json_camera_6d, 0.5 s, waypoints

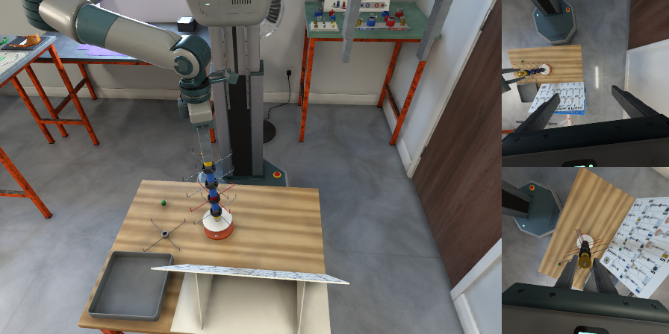R -116 -41 833, 3 71 70, 23 68 -70, 38. L 243 -208 579, 2 71 70, 100 -1 -2, 128. Base. Camera 898, -3 -71 -70
{"right": {"position": [-0.116, -0.041, 0.833], "rotation": [0.973, -0.182, 0.144, 0.231, 0.679, -0.697], "gripper": 0.038}, "left": {"position": [0.243, -0.208, 0.579], "rotation": [0.003, -0.703, 0.711, 1.000, -0.015, -0.019], "gripper": 0.128}, "base": [0.000, 0.000, 0.000]}

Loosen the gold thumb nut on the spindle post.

{"right": {"position": [-0.116, -0.041, 0.833], "rotation": [0.999, 0.006, -0.047, -0.038, 0.702, -0.711], "gripper": 0.000}, "left": {"position": [0.243, -0.207, 0.579], "rotation": [0.003, -0.702, 0.712, 1.000, -0.015, -0.019], "gripper": 0.128}, "base": [0.000, 0.000, 0.000]}
